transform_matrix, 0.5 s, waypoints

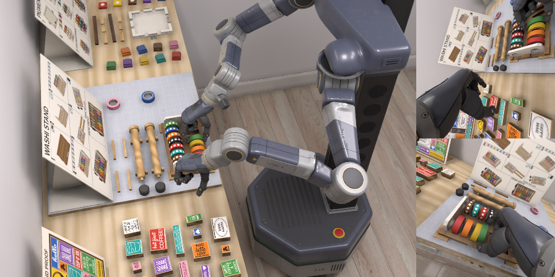R 476 112 54, 0 28 -96, 100 2 1, 25, tips 15 19 124, 15 72 125, 7 45 63, -10 43 56, -22 42 51. L 521 369 162, 22 26 -94, -75 66 0, 34, tips 15 -13 124, 15 -80 126, 6 -44 74, -10 -40 66, -21 -39 60. Base. Camera 567 1299 1476, -7 -64 -77, -99 13 -2
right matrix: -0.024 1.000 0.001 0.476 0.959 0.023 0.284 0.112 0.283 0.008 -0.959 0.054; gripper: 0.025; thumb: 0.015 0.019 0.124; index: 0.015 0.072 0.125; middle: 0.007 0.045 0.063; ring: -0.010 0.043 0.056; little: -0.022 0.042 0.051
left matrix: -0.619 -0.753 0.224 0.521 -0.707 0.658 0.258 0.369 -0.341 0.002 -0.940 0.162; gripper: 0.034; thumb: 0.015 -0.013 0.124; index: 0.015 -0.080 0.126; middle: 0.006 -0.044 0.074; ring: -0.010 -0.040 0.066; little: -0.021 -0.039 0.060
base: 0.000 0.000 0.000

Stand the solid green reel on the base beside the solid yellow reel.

right matrix: -0.022 1.000 -0.003 0.476 0.932 0.022 0.363 0.109 0.363 0.005 -0.932 0.047; gripper: 0.010; thumb: 0.017 0.035 0.121; index: 0.017 0.058 0.122; ring: -0.011 0.043 0.056; little: -0.022 0.041 0.051
left matrix: -0.619 -0.753 0.223 0.521 -0.707 0.658 0.258 0.369 -0.341 0.002 -0.940 0.161; index: 0.015 -0.081 0.126; middle: 0.006 -0.043 0.074
